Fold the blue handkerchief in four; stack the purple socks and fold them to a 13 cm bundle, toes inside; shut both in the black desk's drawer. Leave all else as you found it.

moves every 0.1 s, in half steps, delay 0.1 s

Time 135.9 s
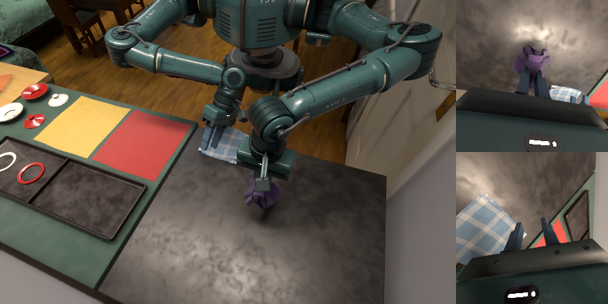C552 R479645367461581455447441439037e428584406 L515628325500600500411500545012e581566359

L494488492500534500500
L494492492500528500500
L496494496500520500500
L497496497500512500500
L499498499500508500500
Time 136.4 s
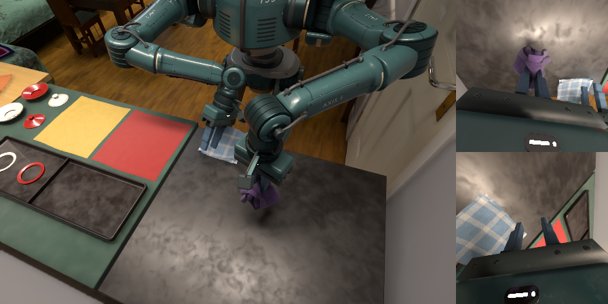C552 R479645367461581455447441439037e428584406 L513625323500600500423500564012e579566359

hold
L500500500
hold
hold
B496501503
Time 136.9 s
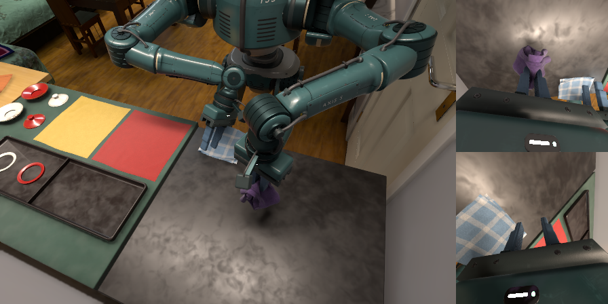C552 R479645367461581455447441439037e428584406 L513625323500600500424500566012e579566359

B486502512
B473504525
B460505538
B450506547
B444506553
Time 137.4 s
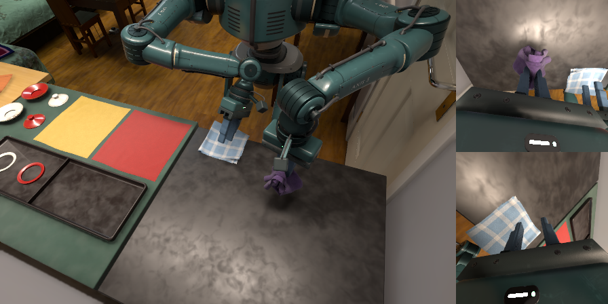C552 R498645378467581452454441433037e443584412 L537626338500600500418500557012e598566381

B442506555
B443506554
B448506549
B456505542
L499500499 B467504531
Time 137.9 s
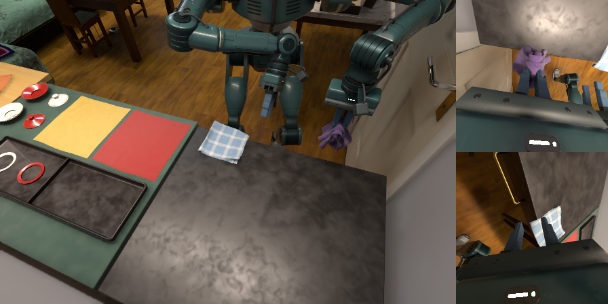C552 R528644403477581446468441426037e468584425 L574625372500600500408500540012e626566425

B481502519
hold
hold
hold
hold
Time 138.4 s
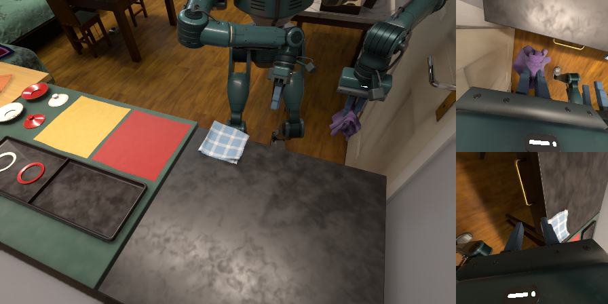C552 R532645407478581445470441425037e471584427 L579625377500600500407500537012e630566433

hold
hold
hold
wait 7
R501518484
R502538466
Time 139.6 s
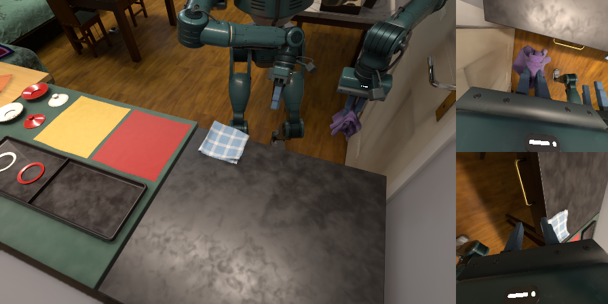C552 R533645407479581445470441425037e472585427 L580625378500600500407500537012e630566433

R505556452
R507566443500498500500
R510574446
R510578452
R513582457
